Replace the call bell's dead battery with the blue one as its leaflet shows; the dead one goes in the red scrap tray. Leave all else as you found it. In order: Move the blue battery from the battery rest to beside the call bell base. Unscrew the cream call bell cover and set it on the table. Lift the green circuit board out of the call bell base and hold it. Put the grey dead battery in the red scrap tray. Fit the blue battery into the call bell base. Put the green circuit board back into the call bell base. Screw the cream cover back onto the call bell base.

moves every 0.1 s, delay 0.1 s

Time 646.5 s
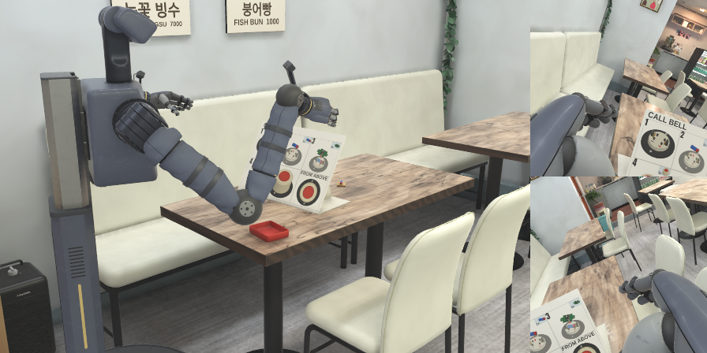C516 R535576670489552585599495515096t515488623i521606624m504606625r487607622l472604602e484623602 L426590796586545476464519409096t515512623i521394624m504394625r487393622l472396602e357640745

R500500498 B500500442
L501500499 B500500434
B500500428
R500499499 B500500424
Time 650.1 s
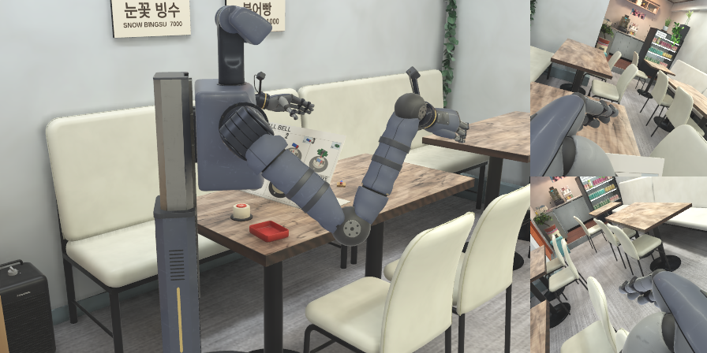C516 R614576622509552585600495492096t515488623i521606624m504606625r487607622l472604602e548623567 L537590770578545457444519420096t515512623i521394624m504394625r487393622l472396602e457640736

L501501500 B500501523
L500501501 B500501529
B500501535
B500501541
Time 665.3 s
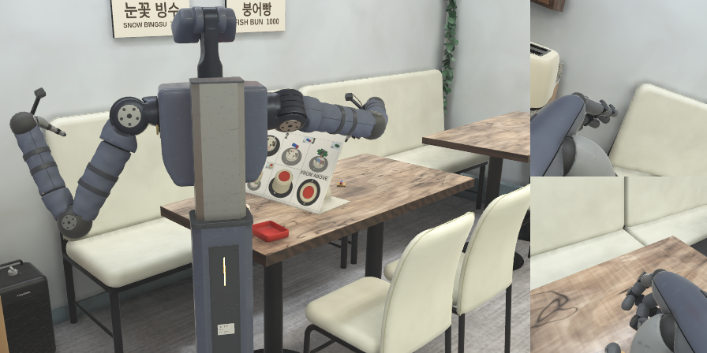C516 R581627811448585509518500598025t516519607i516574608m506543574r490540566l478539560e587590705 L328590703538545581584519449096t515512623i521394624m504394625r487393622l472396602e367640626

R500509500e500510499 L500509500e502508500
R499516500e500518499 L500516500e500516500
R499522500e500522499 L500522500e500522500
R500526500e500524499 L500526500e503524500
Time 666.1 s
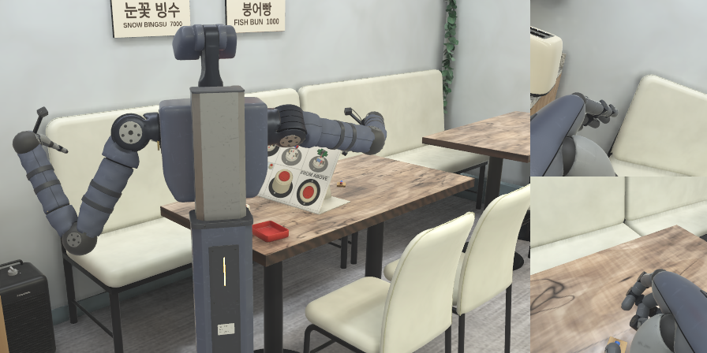C516 R581642811448585509519501598025t516519607i516574608m506543574r490540566l478539560e587604704 L328605703538545581584519449096t515512623i521394624m504394625r487393622l472396602e369654626

R499520500e500522499 L500520500e499521500
R500522500e500522499 L500522500e500521500
R500521500e500521499 L500521500e500521500
R500520500e500521499 L500520500e500521500
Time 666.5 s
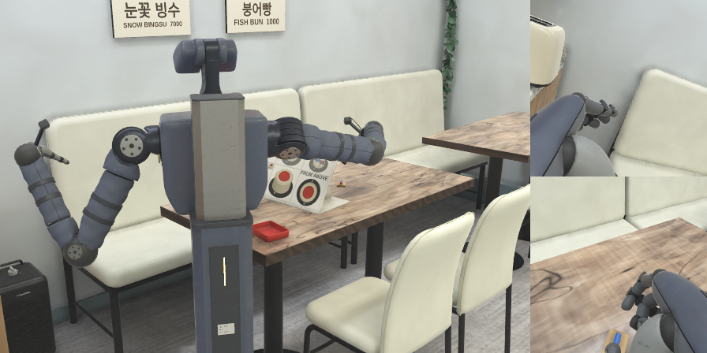C516 R581651811448585509519500598025t516519607i516574608m506543574r490540566l478539560e587613704 L328614703538545581584520449096t515512623i521394624m504394625r487393622l472396602e369663626

R500520500e500521499 L500520500e500521500
R500521500e500521500 L500521500e500521500
R500519500e501520499 L500519500e498520500
R500514500e501519499 L500514500e494518500
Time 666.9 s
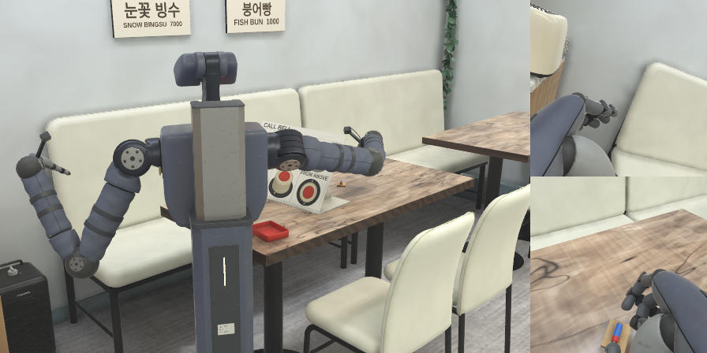C516 R581660811448585509519500598025t516519607i516574608m506543574r490540566l478539560e587622705 L328623703538545581584520449096t515512623i521394624m504394625r487393622l472396602e369673626

R500508500e501512499 L500508499e495511500
hold
hold
hold
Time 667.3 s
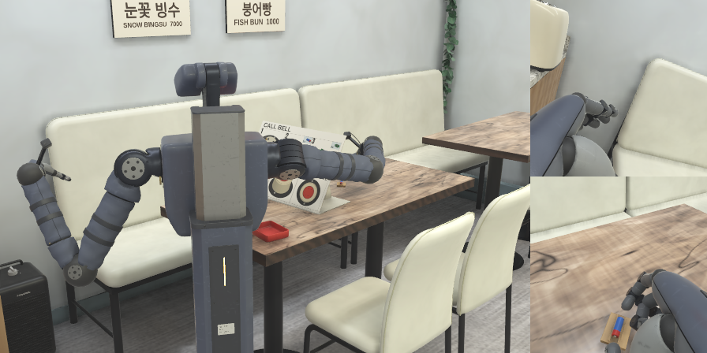C516 R581664811448585509519500598025t516519607i516574608m506543574r490540566l478539560e587627704 L328627703538545581584519449096t515512623i521394624m504394625r487393622l472396602e367678626

hold
hold
R499507505
R499513509
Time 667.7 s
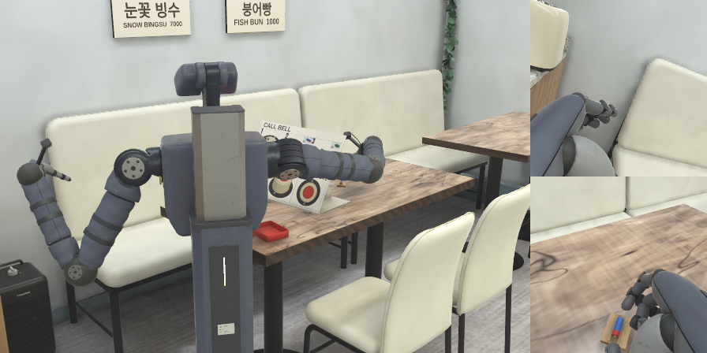C516 R581664811448585510519500598025t516519607i516574608m506543574r490540566l478539560e587627704 L328627703538545581584519449096t515512623i521394624m504394625r487393622l472396602e367677626

R499516511500501500500
R500515509
R499512505 L500500500
R499510502
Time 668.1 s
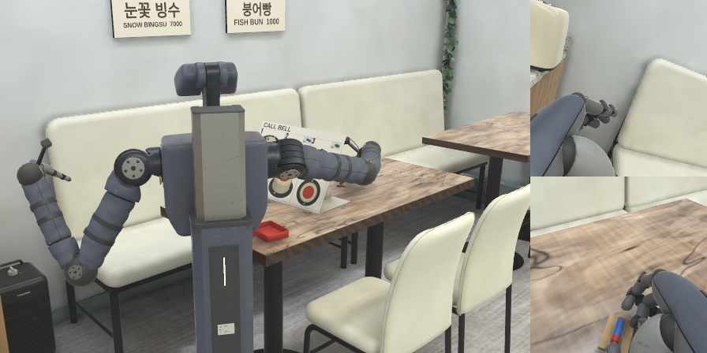C516 R581671815448585510519501598025t516519607i516574608m506543574r490540566l478539560e583630709 L328627703538545581584519449096t515512623i521394624m504394625r487393622l472396602e367677626

R500509501
R500508501
R500505500
hold
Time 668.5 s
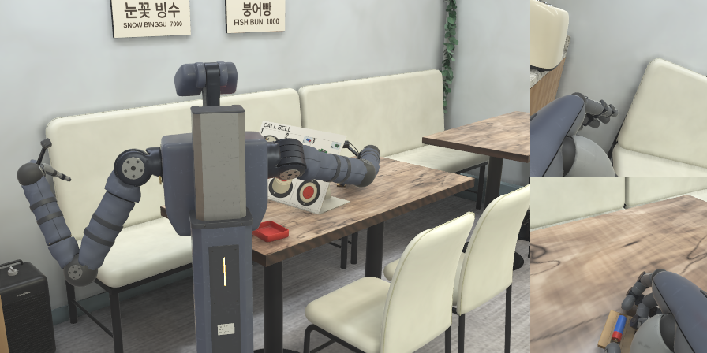C516 R581674816448585510519501598025t516519607i516574608m506543574r490540566l478539560e582632710 L328627703538545581584519449096t515512623i521394624m504394625r487393622l472396602e367677626

hold
Rt500504499i500496500
Ri500495500
Ri501495500
Ri501495500
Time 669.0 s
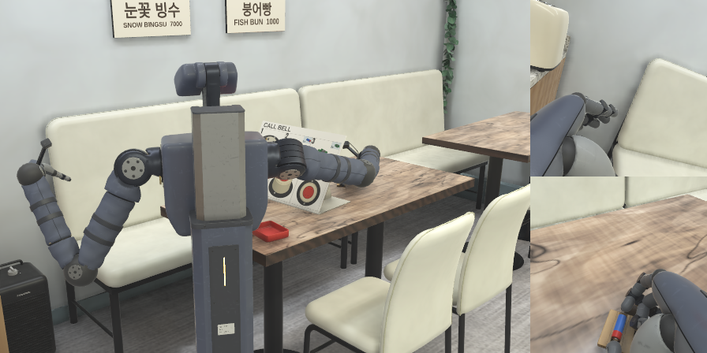C516 R581675815448585510520500598021t516522606i517571608m506543574r490540566l478539560e582632710 L328627703538545581584519449096t515512623i521394624m504394625r487393622l472396602e367677626

Rt501503500i501495500
Ri501495500
Rt500503500i500495500
Rt500499500i500499500
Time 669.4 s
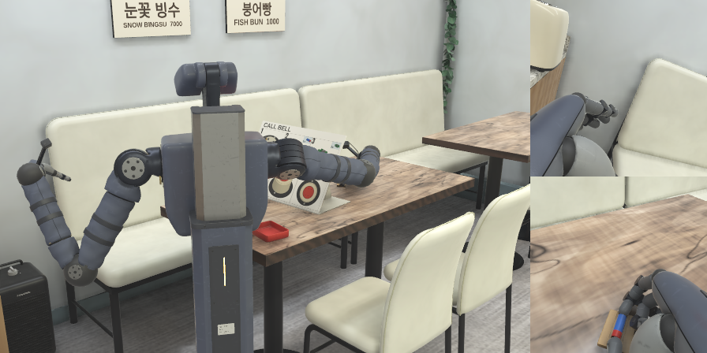C516 R581675815448585510520500598015t517525606i518566608m506543574r490540566l478539560e582632710 L328627703538545581584519449096t515512623i521394624m504394625r487393622l472396602e367677626

Rt500501500i500498499m500500498r500500498l501500498
Rm500500497r500500497
Rt500503500i500497499m500500497l501500497
Rt500503499m500500497r500500497
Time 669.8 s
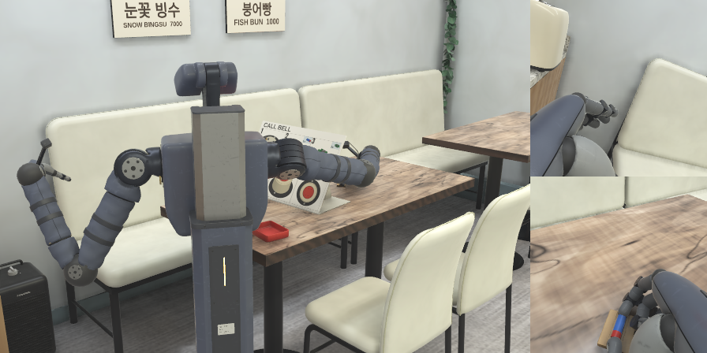C516 R581675815448585510520500598014t517525606i518565608m506544572r490540564l479539558e582632710 L328627703538545581584519449096t515512623i521394624m504394625r487393622l472396602e367677626

Rt500502499m500500497l500500498
Rr500501498l500501498
hold
hold
R500497500
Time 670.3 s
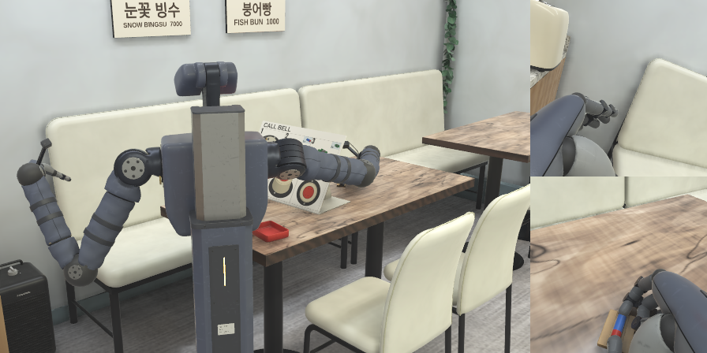C516 R581675815448585510520500598013t517526606i517565608m506544569r490541561l479540555e582632710 L328627703538545581584519449096t515512623i521394624m504394625r487393622l472396602e367677626

R500494500
R500490500
R500488499
R499485493
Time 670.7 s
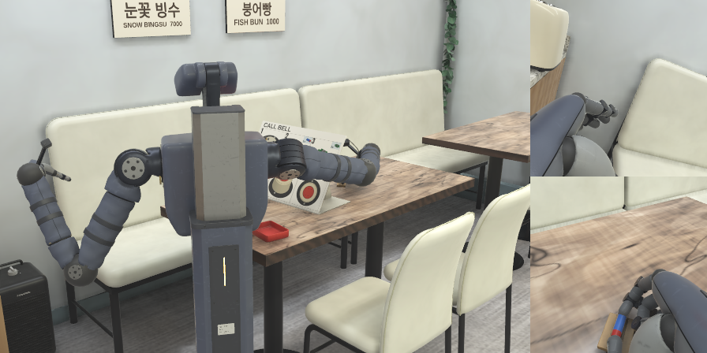C516 R581672815448585510520501598013t517526606i517565608m506543569r490541561l479540555e582631710 L328627703538545581584519449096t515512623i521394624m504394625r487393622l472396602e367677626

R498484486
R497485482
R497489485
R498494491
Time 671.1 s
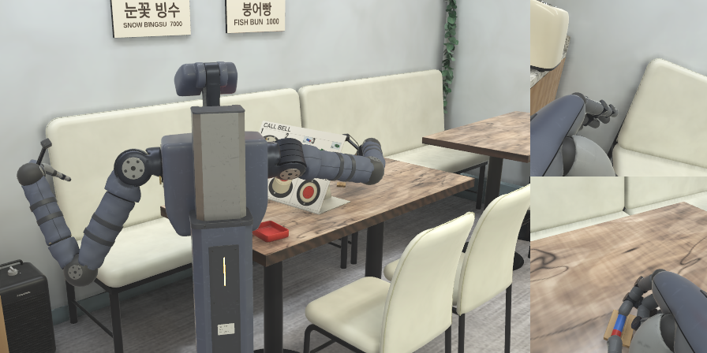C516 R580665810448585510520500598013t517526606i517565608m506543569r490541561l479540555e587628703 L328627703538545581584520449096t515512623i521394624m504394625r487393622l472396602e367677626

hold
hold
hold
hold
R500498500 L500498500
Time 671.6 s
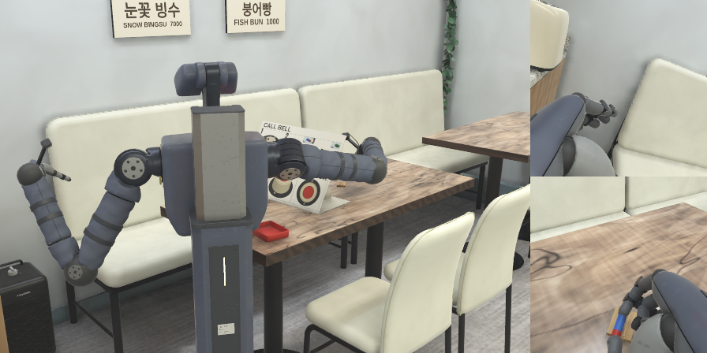C516 R580665808448585510520500598013t517526606i517565608m506543569r490541561l479540555e589627701 L328627703538545581584519449096t515512623i521394624m504394625r487393622l472396602e367677626

R500494500e500492500 L500493500e500493500
R500489500e500486500 L500488500e501488500
R501484500e500483500 L500485500e502484500
R500481500e500481500 L500482500e500481500
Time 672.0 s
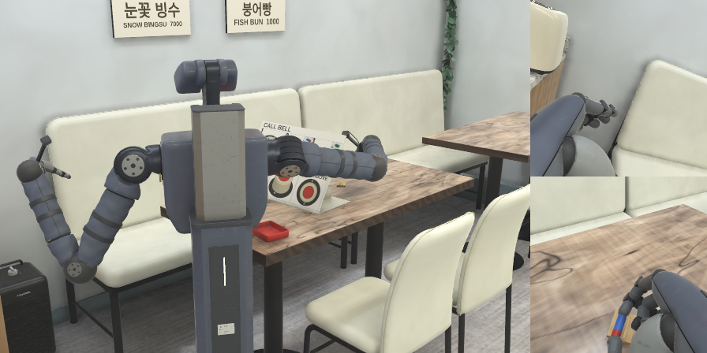C516 R580662808448585510520500598013t517526606i517565608m506543569r490541561l479540555e589624701 L328624703538545581584520449096t515512623i521394624m504394625r487393622l472396602e367675626

R500477500e500479500 L499477500e498478500
R500473500e501477500 L499473499e495476500
R500474500e501478500 L500474499e496477500
R500477500e500479500 L500478500e499479500
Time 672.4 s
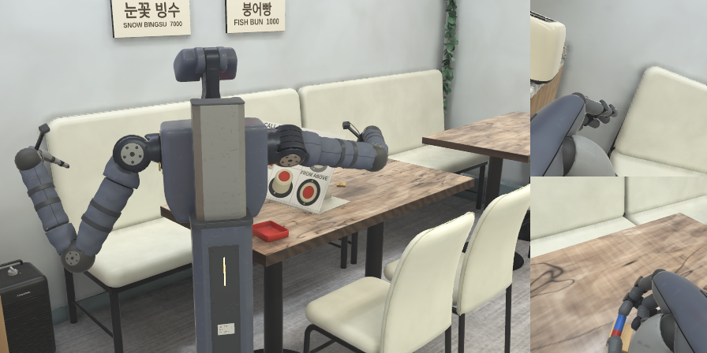C516 R580652808448585510520500598013t517526606i517565608m506543569r490541561l479540555e589615701 L328614703538545581584519449096t515512623i521394624m504394625r487393622l472396602e366665626

R500480500e500480500 L500480500e501480500
R500481500e500480499 L500481500e502480500
R500480500e500479500 L500480500e501480500
R500479500t499501499e500479500 L500479500e499479500
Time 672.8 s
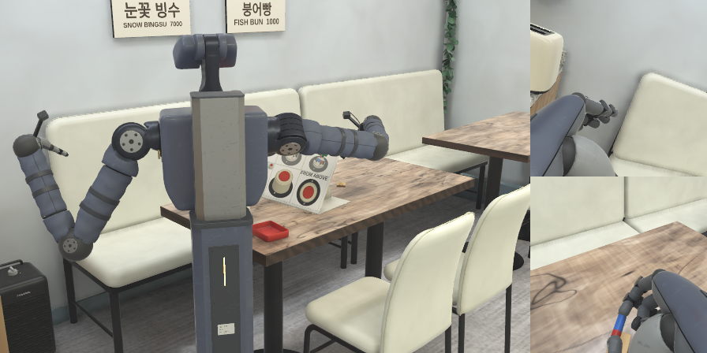C516 R580643808448585510520500598013t517526606i517565608m506543569r490541561l479540555e589606701 L328605703538545581584519449096t515512623i521394624m504394625r487393622l472396602e366656626

R500479500e500480499 L500479500e499480500
R500481500e500481499 L500480500e500480500
R500481500e500480499 L500481500e501480500
R500479500e500479500 L500480500e500480500
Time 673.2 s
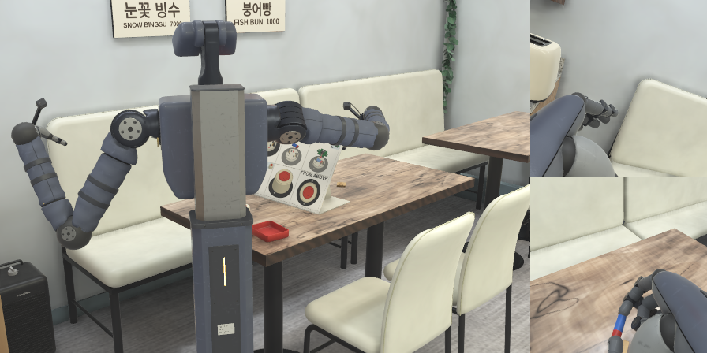C516 R580634808448585510520500598013t517526606i517565608m506543569r490541561l479540555e589597701 L328596703538545581584519449096t515512623i521394624m504394625r487393622l472396602e365648626

R500479500e500480499 L500480500e500480500
R500481499e500481499 L500480500e501480500
R499480500e500480500 L500479500e501479500
R500478500e500478500 L500479500e500479500
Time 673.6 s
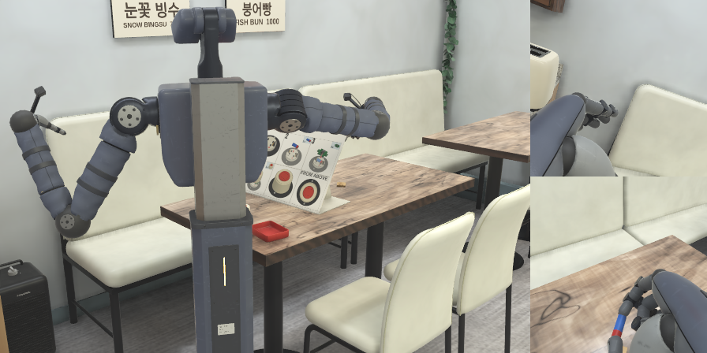C516 R580625808448585510520500598013t517526606i517565608m506543569r490541561l479540555e589588701 L328588703538545581584519449096t515512623i521394624m504394625r487393622l472396602e365639626

R500480500e500479500 L500480500e501480500
R500479500e500479500 L500479500e500479500
R500479500e500479500 L500479500e500479500
R500478500e500479500 L500479500e500479500
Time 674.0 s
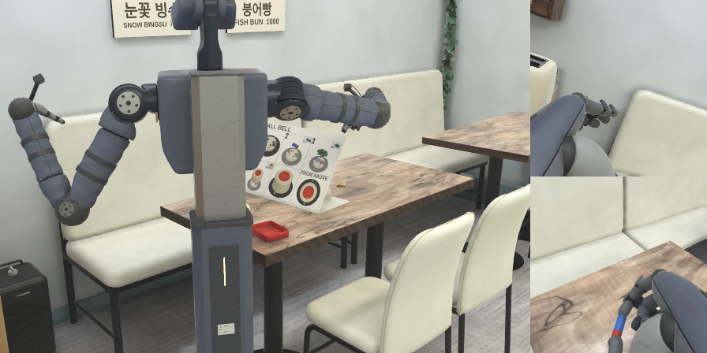C516 R580616808448585510520500598013t517526606i517565608m506543569r490541561l479540555e589579701 L328579703538545581584519449096t515512623i521394624m504394625r487393622l472396602e365630626

R500479500e500479500 L500480499e501479500
R500479500e500479500 L500479499e500479500
R500480500e500480500 L500480500e500480500
R500480500e500480499 L500480500e500480500
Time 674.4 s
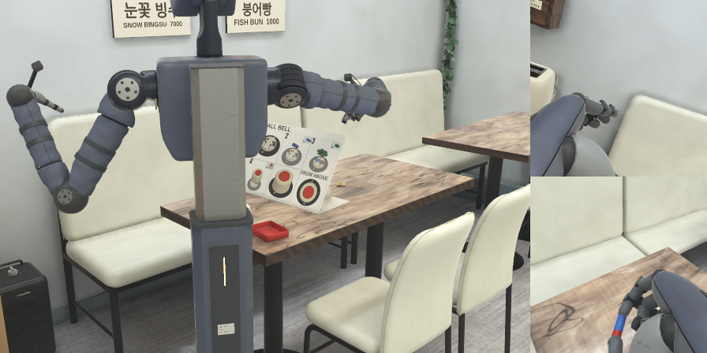C516 R580607808448585510520500598013t517526606i517565608m506543569r490541561l479540555e589570701 L328570703538545581584519449096t515512623i521394624m504394625r487393622l472396602e366621626

R500482500e500481499 L500482500e502481500
R500486500e500482499 L500486500e505483500
R500491500e500487500 L500490500e505488500
R500495500 L500495500e502494500
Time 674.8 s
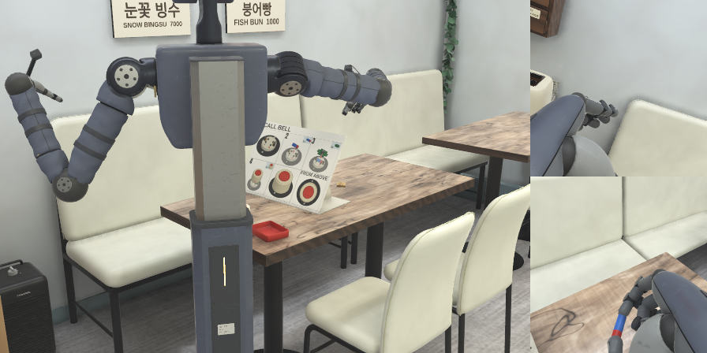C516 R580600808448585510520500598013t517526606i517565608m506543569r490541561l479540555e589562701 L328562703538545581584520449096t515512623i521394624m504394625r487393622l472396602e366613626

Le500498500
hold
hold
hold
B500500495
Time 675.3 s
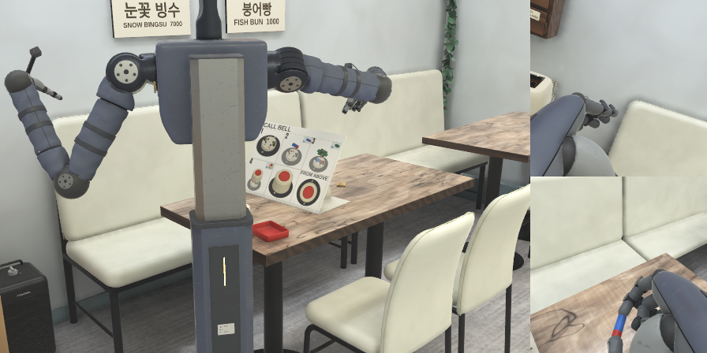C516 R580599808448585510520501598013t517526606i517565608m506543569r490541561l479540555e589560701 L328561703538545581584519449096t515512623i521394624m504394625r487393622l472396602e367611626

B500500481
R501499499 B500500463
L501499501 B500500448
R503500499 B500500439
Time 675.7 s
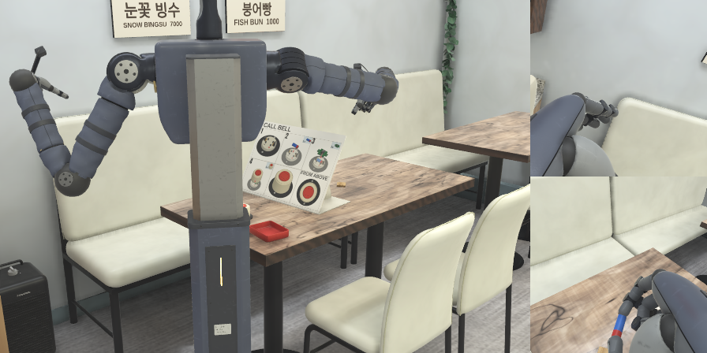C516 R592598799449585514527501596013t517526606i517565608m506543569r490541561l479540555e592560694 L333561713544545578580519443096t515512623i521394624m504394625r487393622l472396602e367611631

R502500499 B500500436
B500500438
L500500500 B500500447
B500500461
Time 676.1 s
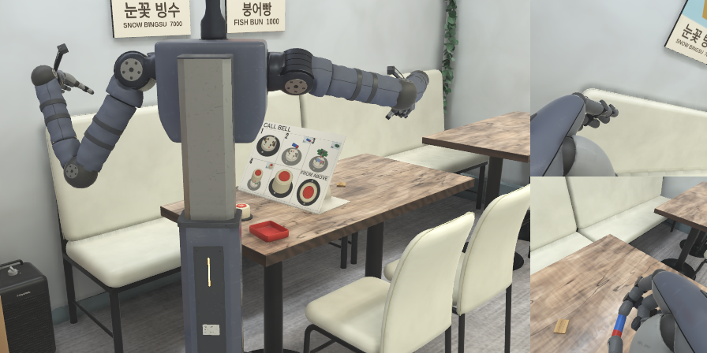C516 R620598773452585523544500590013t517526606i517565608m506543569r490541561l479540555e600560669 L350561736557545568568519429096t515512623i521394624m504394625r487393622l472396602e367611649

R498500501 L499500500 B500500478
hold
R498500502 L498500499
hold
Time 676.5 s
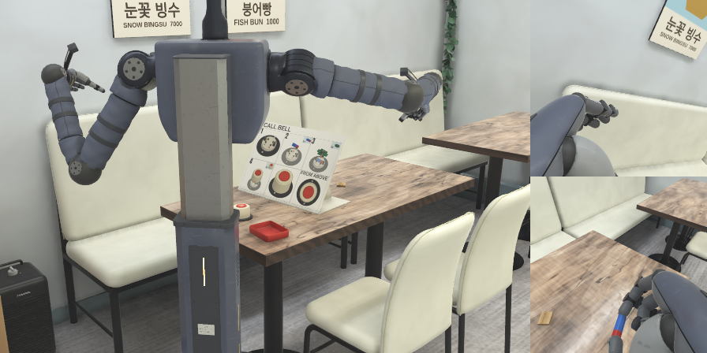C516 R627599764453585526549500587013t517526606i517565608m506543569r490541561l479540555e602560658 L355561742561545565564520426096t515512623i521394624m504394625r487393622l472396602e368611657

hold
hold
L500500500
hold
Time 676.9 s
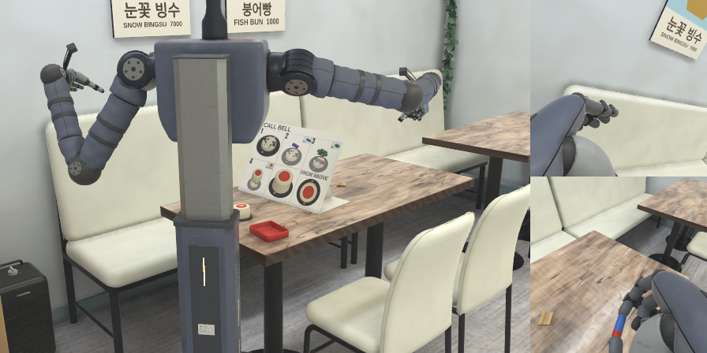C516 R627599764453585526549501587013t517526606i517565608m506543569r490541561l479540555e602560659 L355561742561545565564519426096t515512623i521394624m504394625r487393622l472396602e368611656

hold
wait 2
Lm500501500
Li498500500m500515500r500508501l500501501
Li496500500m500547485r500538496l502520507
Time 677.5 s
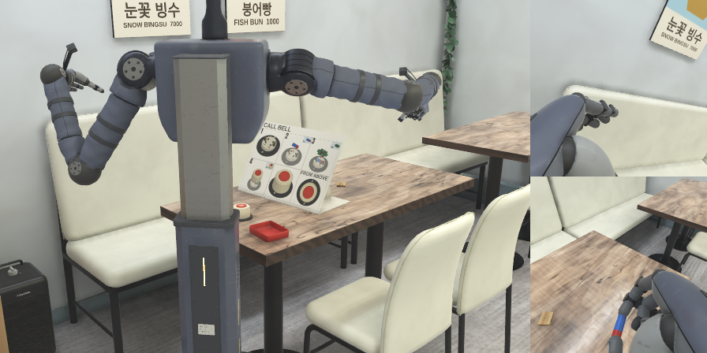C516 R627599764453585526549500587013t517526606i517565608m506543569r490541561l479540555e602560659 L355561742561545565564519426096t515512623i521394624m504394625r487393622l472396602e368611656

Li495500500m501556465r502563471l505552499
Lm502544453r502555450l507563472
Li498500500m502519463r502529451l505543452
Lr501506471
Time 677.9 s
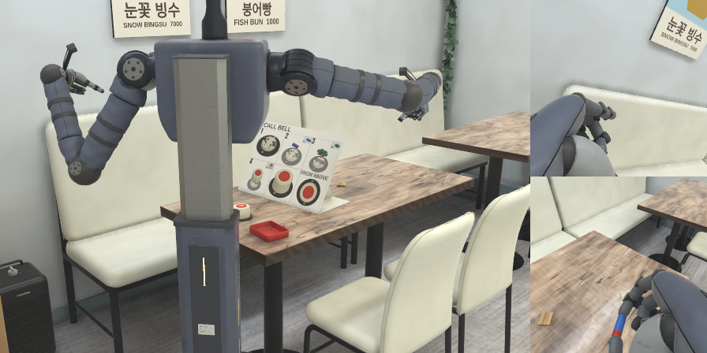C516 R627598764453585526549500587013t517526606i517565608m506543569r490541561l479540555e602560659 L355561742561545565564519426072t515512623i516396624m505454586r489459585l478456591e368611656

Ll500500480
Lm500500498r501499497
R494498500500499500500 L505503503499501501500t500492501i499508501l501500498
R483495500500498500500 L515507508498504502500t500488501i499511501r500500499
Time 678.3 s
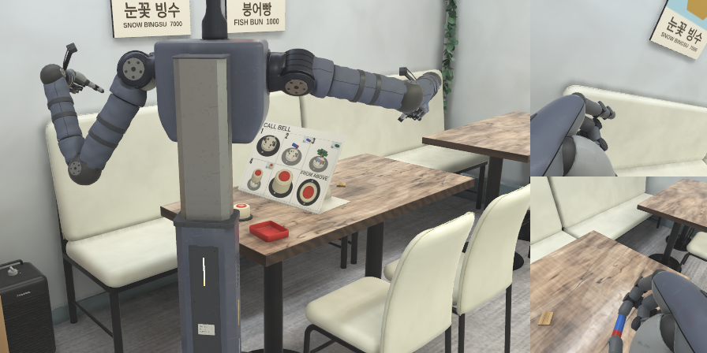C516 R626598764453585526549500587013t517526606i517565608m506543569r490541561l479540555e602560659 L355561742561546565564519426072t515512623i516395624m506456575r490460567l478461560e368611656

R470492500500496500500 L526512515496507503500t500487501i500512501
R458490500500494500500 L536517521495510504500t500487500i500513500
R451487499500492500500 L542520524494512505500t500487500i500513500
R447487499500492500500 L544522525494512505500t500487500i500513500
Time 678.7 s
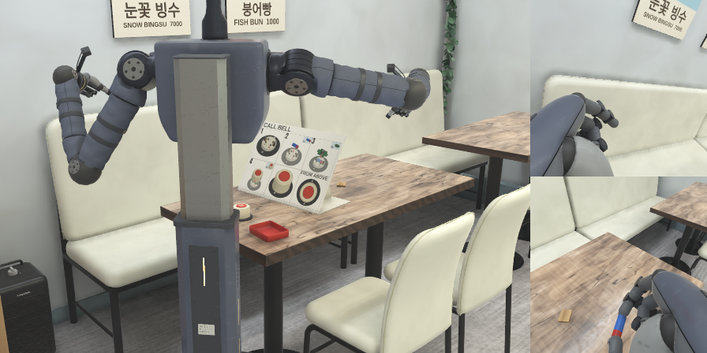C516 R612595764452585523543500590013t517526606i517565608m506543569r490541561l479540555e603558655 L368567749566553554554518417047t515496624i515411625m506456574r490460566l479461560e368611657

R447487498500492501500 L544524524494512505500t500498500i500502500
R447489497500491501500 L545525522494513505500t500488499i501512499m500500499r500500499l500500499
R447491495500491502500 L545527519494514504500t500499500i500503500m500501500r500499500l500500499
R447492494501491502500 L544530517495514504500t500497500i500504500l500499500
